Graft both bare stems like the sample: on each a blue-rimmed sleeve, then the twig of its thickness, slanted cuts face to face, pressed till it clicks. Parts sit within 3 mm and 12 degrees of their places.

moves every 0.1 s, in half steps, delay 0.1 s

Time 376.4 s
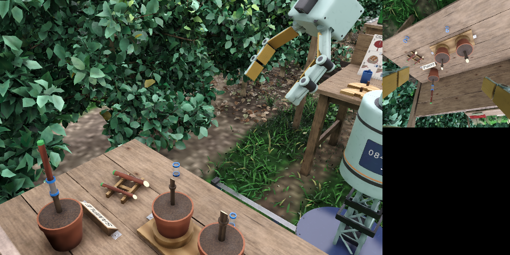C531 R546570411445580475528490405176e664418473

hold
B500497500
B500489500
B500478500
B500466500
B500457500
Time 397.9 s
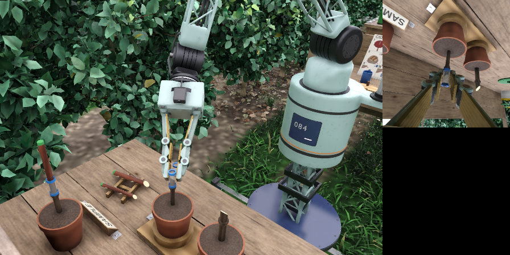C531 R492622399491559420599499489018e538462488

hold
hold
hold
R501496502
R502478512
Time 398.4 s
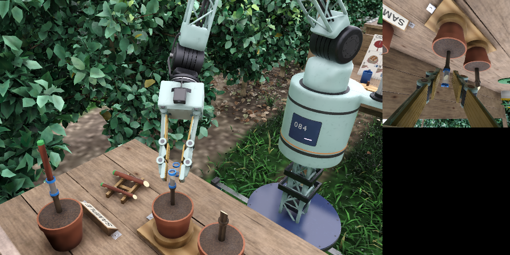C531 R492622399491559420599499489033e538462487

R501456524499502498500
R504448543497512487500
R506456556497524474505
R504470563495532465500
R504482563493534462500
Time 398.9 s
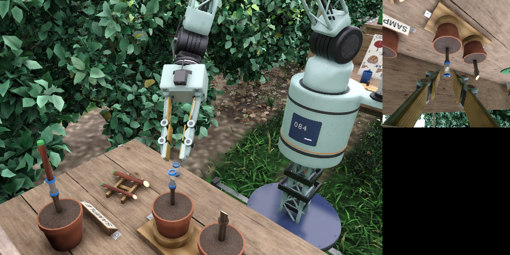C531 R493611409488559420596487476035e544454495

R502496557493534459500
R502500554493534459500
R504504553493534459500
R501508550493534459500
R502510547495534458500
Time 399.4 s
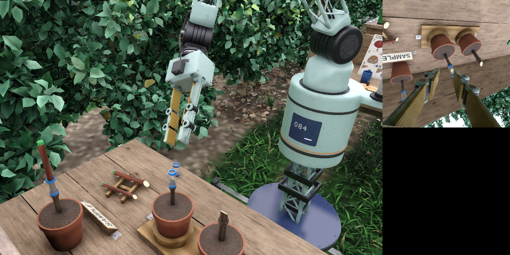C531 R494610424484558420572452450038e545450505

R502510544493534459500
R504514543493534459500
R502514544493534459500
R501516540492532461500
R503518539492532461500
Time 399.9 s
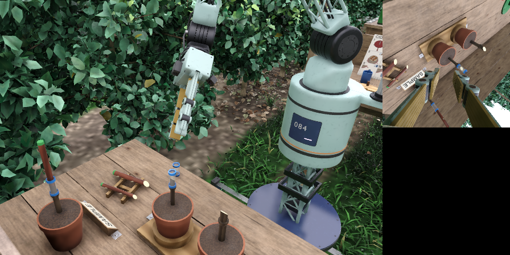C531 R494613436480559422530428438038e543450512

R501520537492534461500
R501518537490534459500
R501520537490534459500
R500522536492532461500
R502524534492534461500
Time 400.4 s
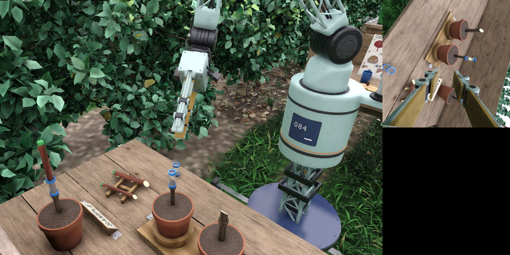C531 R495618447478559423482420443038e538453517

R500526536492534461500
R502528534492534461500
R501528533490534459500
R501530530490534459500
R499532531492532461500
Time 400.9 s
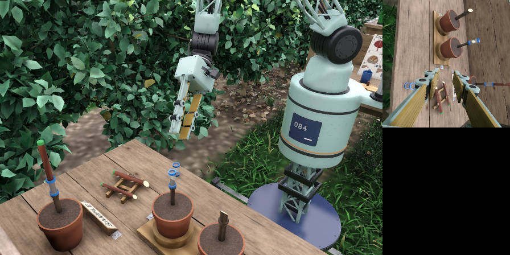C531 R495626456476561424438431464038e532457522

R499534531490532462500
R501536530489534460500
R500540528490534459500
R500542528492534461500
R500548526492534461500
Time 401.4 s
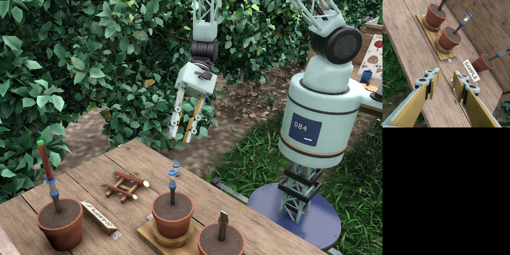C531 R495635464476562425410458494038e524464527

R499552521490532462500
R498554517491530463500
R495554509493526465500
R496548501493520472500
R495544494497516480500
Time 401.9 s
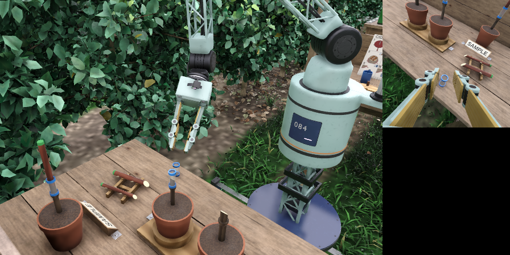C531 R494649468477564426403491522038e513476530

R497530492497510487500
R498518491499506493500
R498508497
hold
hold
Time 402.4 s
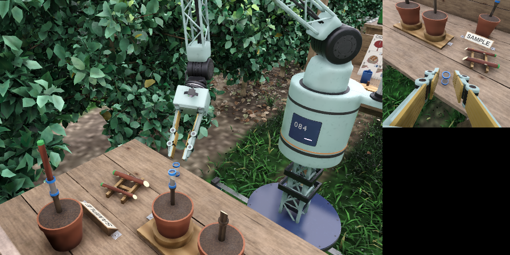C531 R493655466478564426404500529038e508483528

hold
R498512494
R496524488
R495534481
R495534481
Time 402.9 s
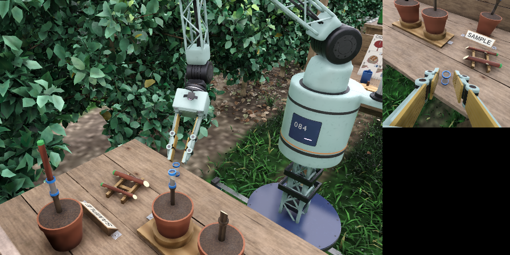C531 R493659465478564427404500529038e507485527

R495528484
R496522488
R498512494
R499508496
hold
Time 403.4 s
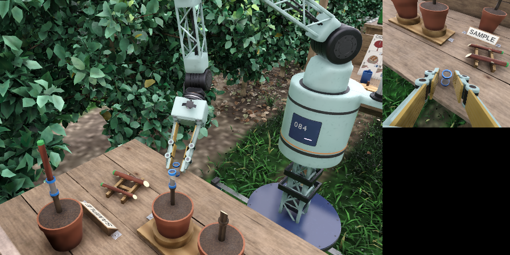C531 R492665461478564427404500529038e503492523

R500500500
hold
R500500500500500500482
R500500500
hold
hold
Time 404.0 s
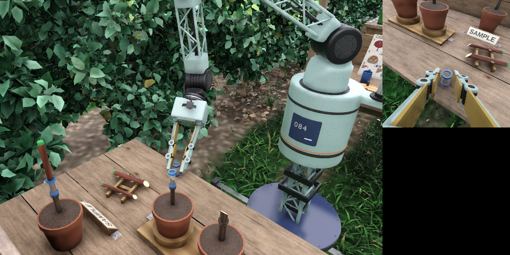C531 R492665461478564427404500529028e503493522

hold
hold
R500498500500500500495
R500488500
R500476500
R500466500
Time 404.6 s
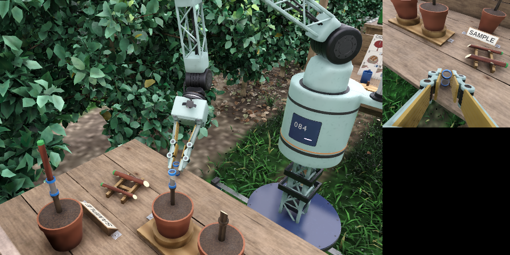C531 R492663461478564427404500529023e503492522

R500462500
R500466500
R500474500
R500486500
hold
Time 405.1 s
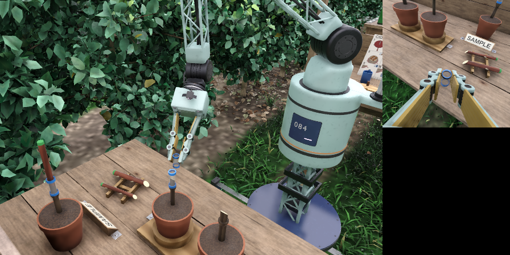C531 R492655461478564427404500529023e509483523

hold
hold
R504480489
R509456475502498503500
R515436455504498505500
